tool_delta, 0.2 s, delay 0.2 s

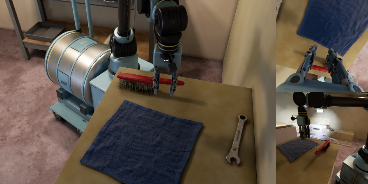R 91 602 709, -1 100 1, -99 -1 16, 40. Camera 1640, 0 66 75, 100 0 0

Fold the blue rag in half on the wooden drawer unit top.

R551414521501501515500
